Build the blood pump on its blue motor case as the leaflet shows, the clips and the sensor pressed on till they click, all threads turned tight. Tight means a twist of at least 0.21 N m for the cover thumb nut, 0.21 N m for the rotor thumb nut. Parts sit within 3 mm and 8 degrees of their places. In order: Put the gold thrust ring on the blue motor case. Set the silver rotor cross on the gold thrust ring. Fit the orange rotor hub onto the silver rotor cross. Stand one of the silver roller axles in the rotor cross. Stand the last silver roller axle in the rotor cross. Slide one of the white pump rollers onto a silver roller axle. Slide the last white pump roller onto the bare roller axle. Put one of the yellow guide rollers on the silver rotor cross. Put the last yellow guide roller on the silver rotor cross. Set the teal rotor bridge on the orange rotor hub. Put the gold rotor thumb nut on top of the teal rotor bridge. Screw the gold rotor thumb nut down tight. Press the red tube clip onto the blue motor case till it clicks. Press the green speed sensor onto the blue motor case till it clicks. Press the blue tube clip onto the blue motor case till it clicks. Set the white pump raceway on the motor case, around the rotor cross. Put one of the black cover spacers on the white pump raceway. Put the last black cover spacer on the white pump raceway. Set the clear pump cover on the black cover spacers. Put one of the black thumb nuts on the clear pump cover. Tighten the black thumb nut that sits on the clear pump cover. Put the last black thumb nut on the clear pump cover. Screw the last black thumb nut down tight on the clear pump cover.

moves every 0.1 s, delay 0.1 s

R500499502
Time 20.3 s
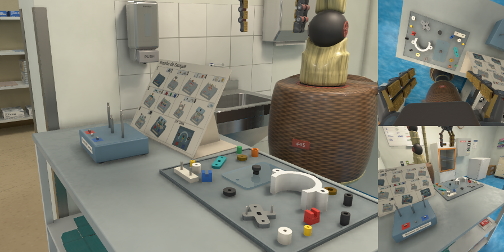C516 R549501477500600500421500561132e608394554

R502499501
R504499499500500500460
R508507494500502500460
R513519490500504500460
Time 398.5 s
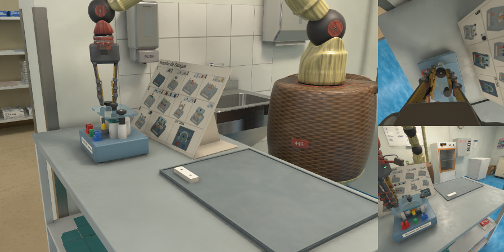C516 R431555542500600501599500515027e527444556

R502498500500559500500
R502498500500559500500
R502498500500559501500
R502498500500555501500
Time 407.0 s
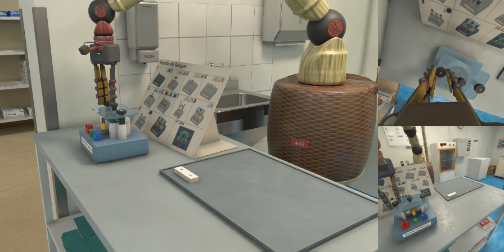C516 R431556542500600500578500437027e527444556

R502498501500536500500
R502498501500515500500
hold
hold
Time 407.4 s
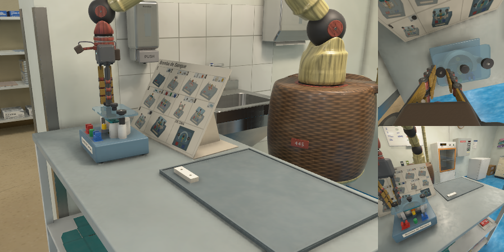C516 R431556542500600500535500406027e527444556

R502498501500499500510
hold
hold
hold
hold
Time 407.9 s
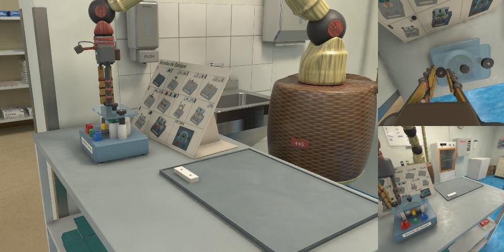C516 R431556542500600500535500406031e527444556

hold
R502498499500496500500
R502497500500477500500
R502497500500456500500
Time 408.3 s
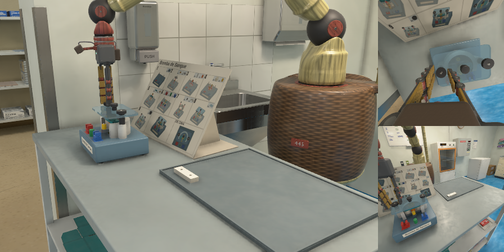C516 R431556542500600500537500407037e527445556

R502497501500444501500
R502498501500441500500
R502498501501441500500
R501498500501441500500
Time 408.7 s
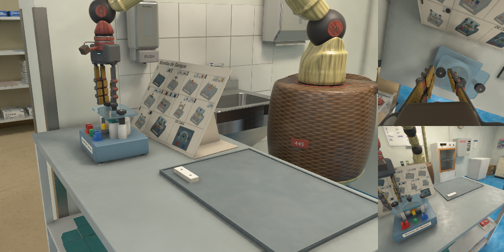C516 R431556542499600500583501444037e527444556

R502498500500441500500
R502498500500441500500
R502498501500441500500
R501498500500441500500
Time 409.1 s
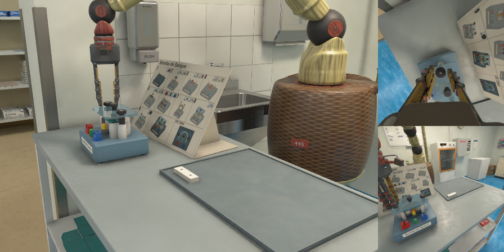C516 R431556542499600501594500534037e528444556

R501498501500441500500
R501498500500441500500
R502498500501441500500
R502498500501441500500
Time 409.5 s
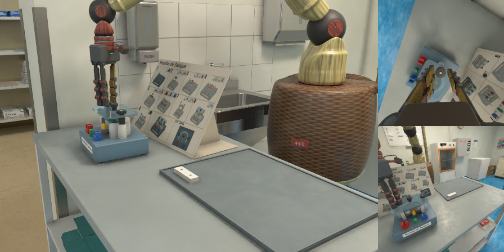C516 R431556542499600500538500592037e527444556

R502498500500441500500
R501498501500441500500
R501498501500441500500
R501498500501441500500
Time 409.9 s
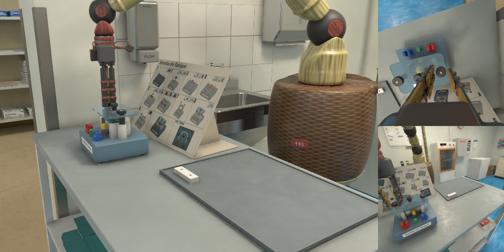C516 R431556542499600500457499590037e527444556

R502498500501441500500
R502498500500444500500
R502498500500464500500
R501498500500485500500
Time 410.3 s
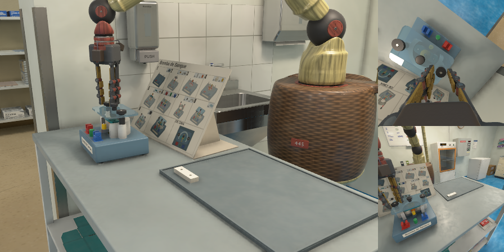C516 R431556542499600500405499530037e527444556

hold
R502498500500500500480
hold
hold
hold
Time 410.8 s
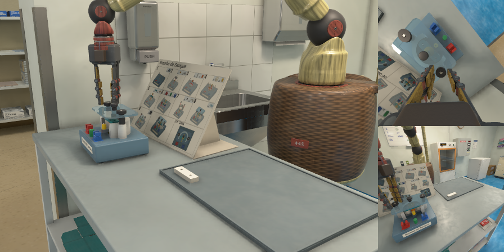C516 R431556542499600500402499517037e527444556

hold
hold
hold
hold
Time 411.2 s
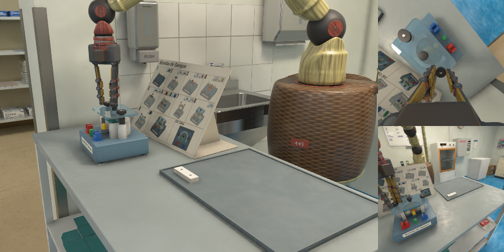C516 R431556542499600500402499518028e527444556

hold
hold
R502498500500504500500
R502498501500522500500
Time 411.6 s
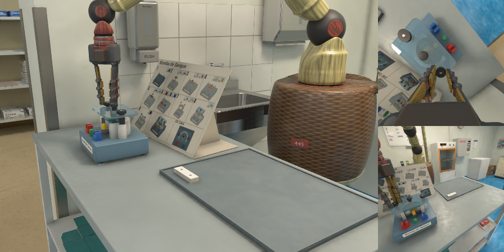C516 R431556542499600501402499518027e527444556

R502498501500542500500
R502498501500553501500
R502498500500555501500
R502498500499555501500
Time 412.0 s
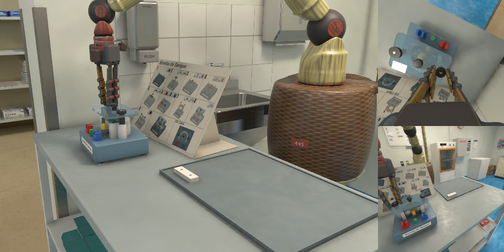C516 R431556542499600501421499561027e527444556

R502498500499555500500
R502498500500555500500
R502498500500555500500
R502498500499556501500
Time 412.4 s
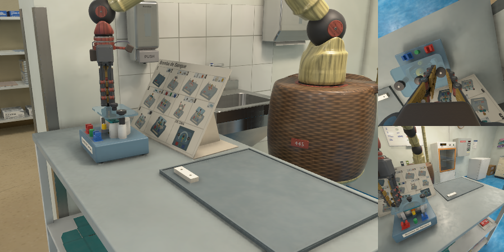C516 R431556542499600501487499599027e527444556

R502498500500556501500
R502498500500555501500
R502498500499555500500
R502498501499555500500
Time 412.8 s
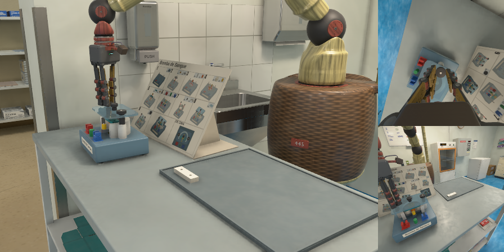C516 R431556542499600501561499580027e527444556

R502498501499555501500
R502498501500555501500
R502498500500556501500
R502498500500556500500
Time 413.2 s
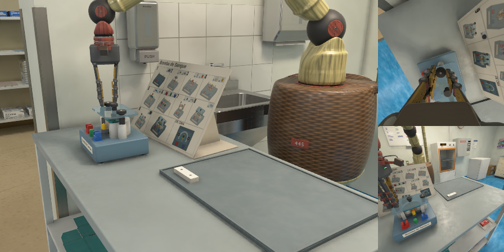C516 R431556542500600500597500524027e527444556

R502498500500553500500
R502498500500535500500
R502498501
hold
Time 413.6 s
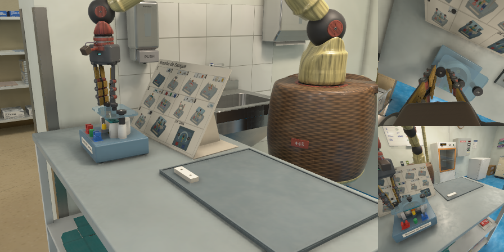C516 R431556542500600500587500450027e527445556

hold
R503498502500513500500
R503498502500523500500
R503498502500520500500
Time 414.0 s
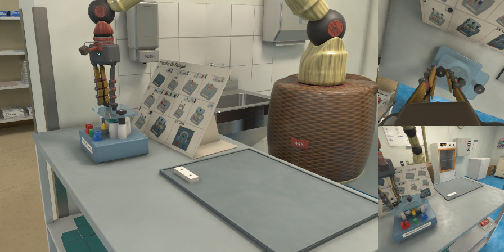C516 R431556542499600500582500443027e527444556

hold
hold
hold
R504498502501501500515
hold
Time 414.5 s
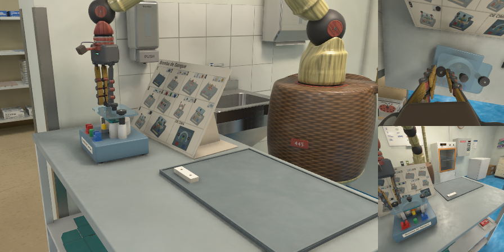C516 R431556542499600500572500430027e527444556

hold
hold
hold
R501497500
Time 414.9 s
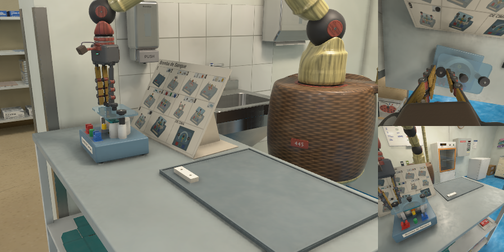C516 R431556542499600500571501430032e528444556

hold
hold
hold
hold
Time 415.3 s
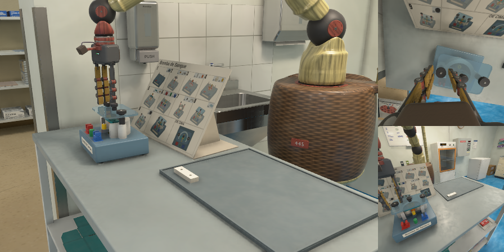C516 R431556542499600501571501430042e527444556

hold
R502493501
R502486500500500500540
R501475500500500500540
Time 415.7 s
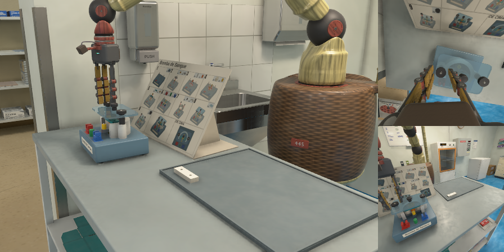C516 R431555542499600501571501430042e528444556

R502467500500500500540
R502461500500500500540
R502460500500500500540
R501465500500500500534
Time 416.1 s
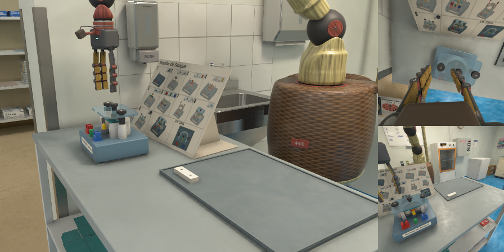C516 R431542542499600501571501430060e530439556

R501473500
R502482501
R501487500
R502491500
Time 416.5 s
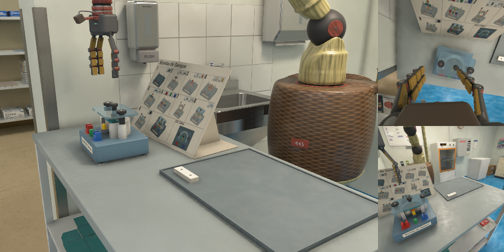C516 R431533542499600501571501430090e532435556

R502494500
hold
hold
hold
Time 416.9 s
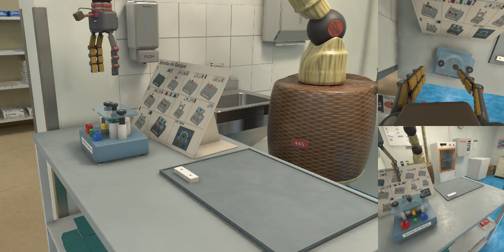C516 R431531542499600501571501430090e533435556

hold
hold
hold
hold
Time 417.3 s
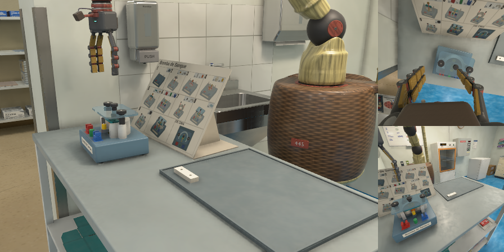C516 R431531542499600501571501430090e533435556

hold
hold
hold
hold
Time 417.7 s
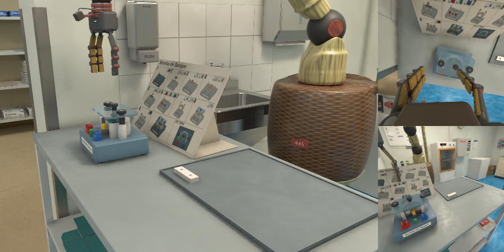C516 R431531542499600501571501430090e533435556

done
